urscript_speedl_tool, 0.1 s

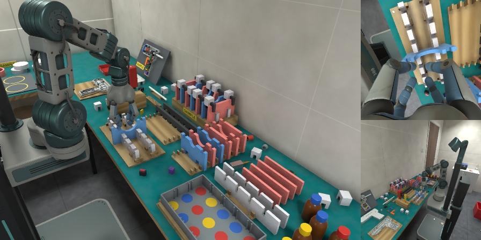R -221 567 914, -1 100 0, 89 0 -46, 37, tips 0 -28 158, 28 0 158, 0 28 157, -28 0 157. Base. Camera 699, 0 53 85, 100 -1 0

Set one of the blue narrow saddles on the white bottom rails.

speedl(in_tool([0.049, 0.123, -0.002, -0.02, -0.02, 0.67]), a=5)
rq_move(196)
set_thumb([0.000, 0.000, 0.000])
set_index([0.000, 0.000, 0.000])
set_middle([0.000, 0.000, 0.000])
set_ring([0.000, 0.000, 0.000])
set_base([0.000, 0.000, 0.00])
